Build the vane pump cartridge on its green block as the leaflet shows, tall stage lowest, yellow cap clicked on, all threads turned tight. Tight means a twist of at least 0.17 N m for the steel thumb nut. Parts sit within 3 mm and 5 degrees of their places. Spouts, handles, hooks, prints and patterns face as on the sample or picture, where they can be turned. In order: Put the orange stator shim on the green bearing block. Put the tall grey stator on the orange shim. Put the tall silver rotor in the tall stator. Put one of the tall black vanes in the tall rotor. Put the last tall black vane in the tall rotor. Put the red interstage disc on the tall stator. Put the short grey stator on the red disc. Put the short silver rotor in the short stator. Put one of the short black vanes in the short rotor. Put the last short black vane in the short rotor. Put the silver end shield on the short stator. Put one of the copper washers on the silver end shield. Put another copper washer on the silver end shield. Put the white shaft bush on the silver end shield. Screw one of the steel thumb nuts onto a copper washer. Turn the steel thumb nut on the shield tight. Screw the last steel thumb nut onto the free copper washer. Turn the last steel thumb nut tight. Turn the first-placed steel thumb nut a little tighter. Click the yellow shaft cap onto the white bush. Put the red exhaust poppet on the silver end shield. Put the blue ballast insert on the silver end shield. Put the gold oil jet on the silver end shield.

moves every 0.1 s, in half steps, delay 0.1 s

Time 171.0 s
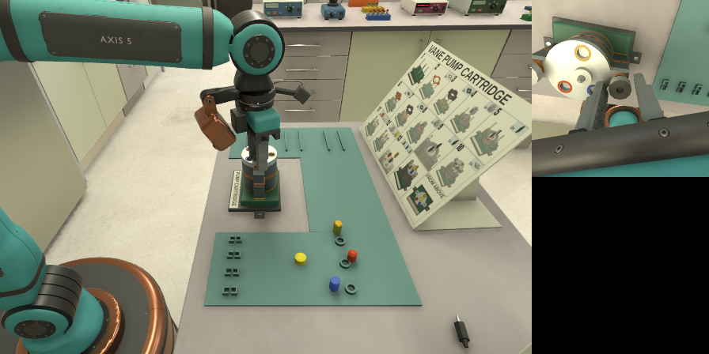C539 R494597379500600500538500407033

R497498501500374500500
R497498501500360500500
R497498500500356500500
R497498499500354500500
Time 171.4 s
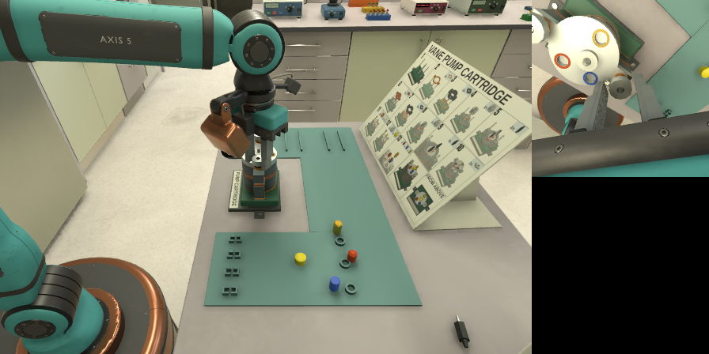C539 R494597379500600500583500444033

R497498499500356500500
R498498500500356500500
R498498500500354500500
R498498500502354500500
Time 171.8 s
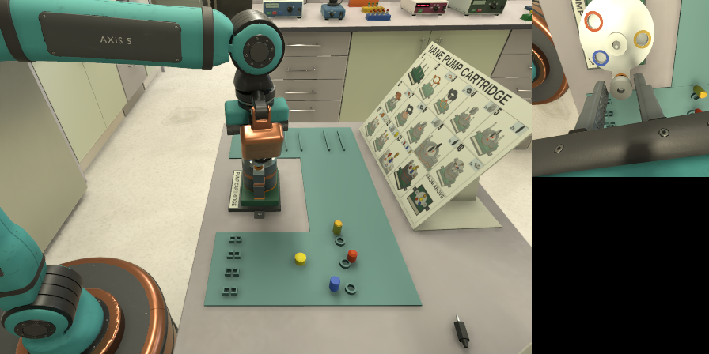C539 R494597379500600500598500522033

R498498499502354501500
R498496499501356498500
R499496499501354499500
R497496499502354499500
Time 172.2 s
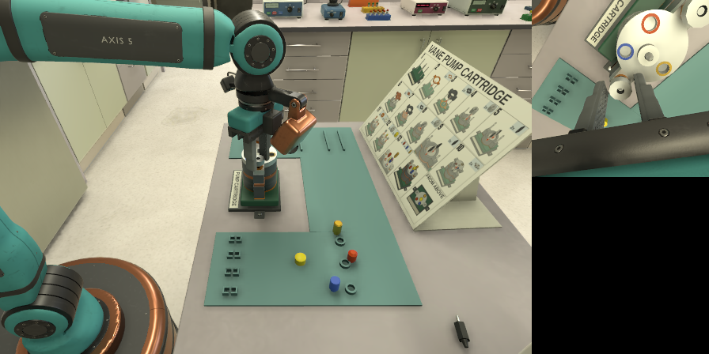C539 R494597379499600500550500587033

R497498499500354500500
R498498500500356500500
R498498500500356500500
R498498499500354500500
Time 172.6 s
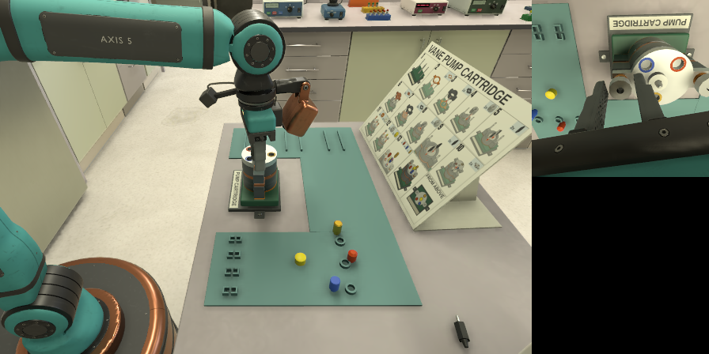C539 R494597379500600500470500596033

R498498499500354500500
R498498499500354500500
R499498498500354500500
R499498498500354500500
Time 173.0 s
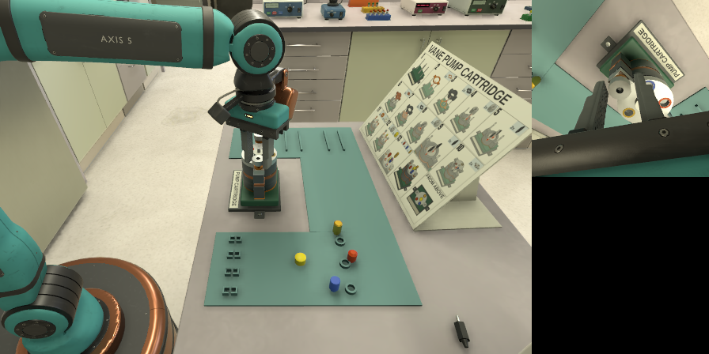C539 R494597379500600499410500543033

R498498499500356500500
R498498500500356500500
R498498500500356502500
R498498499499354502500
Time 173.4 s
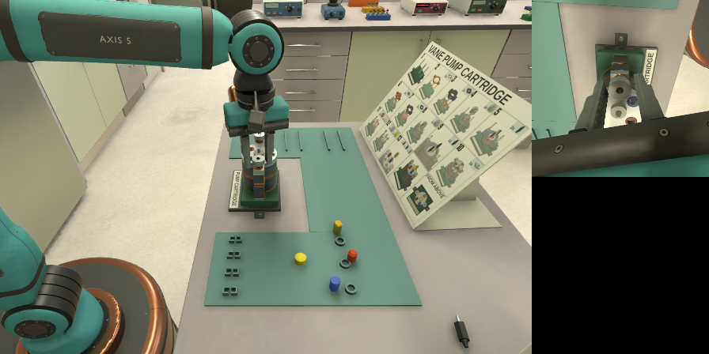C539 R494597379500600499407500464033

R498498499500354500500
R499498499500362500500
R497496499500400500500
R498498501500444500500
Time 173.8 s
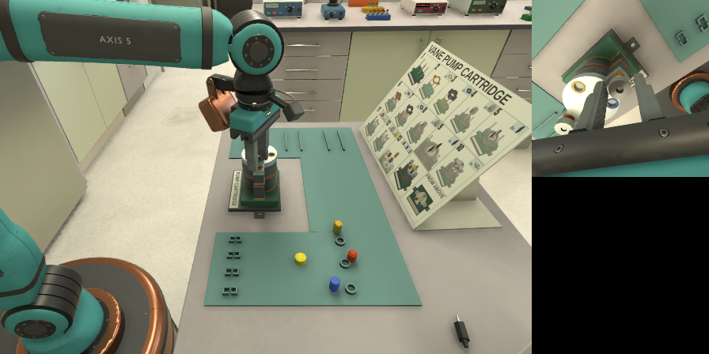C539 R494597379500600500463500407033

hold
R498498500500494500486
hold
hold
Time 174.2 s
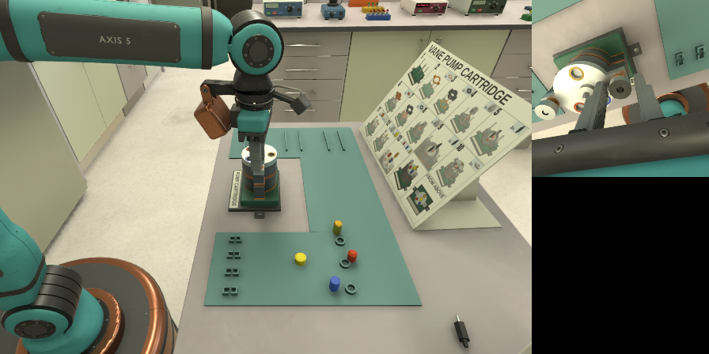C539 R494597379500600500486500401026

hold
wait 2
R498498498500546500490
R498498498500592500500
R498498498500626500500
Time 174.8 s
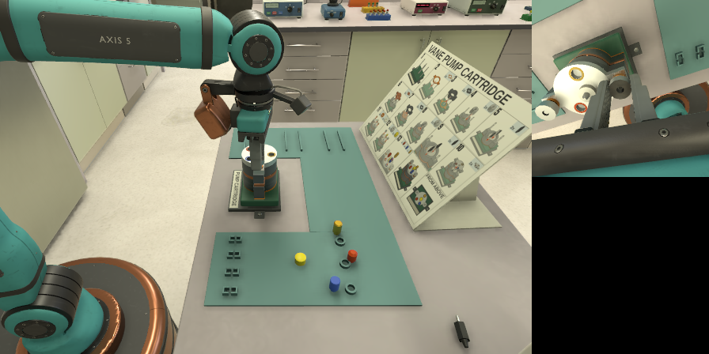C539 R494597379500600500481500402024

R499498498500638500500
R499498498500642500500
R499498499500646500500
R498498499500646500500
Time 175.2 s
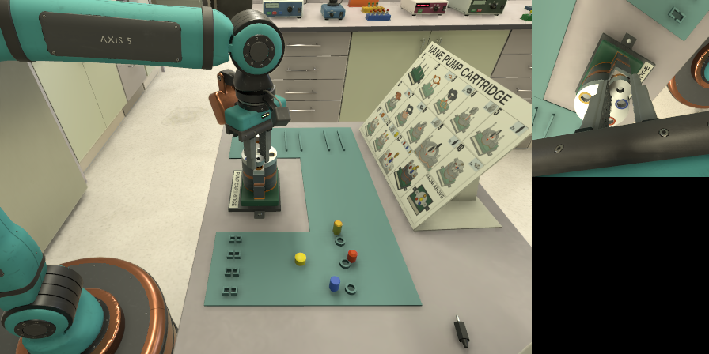C539 R494597379500600500420500440024

R498498499500646500500
R499498498500646500500
R498498498500646500500
R498498498500646500500
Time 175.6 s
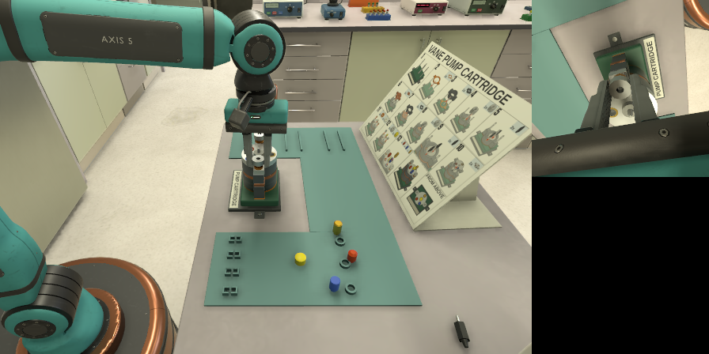C539 R494597379500600500402500518024

R497498499500644500500
R496498498500644500500
R496498499500646500500
R497498498500646500500
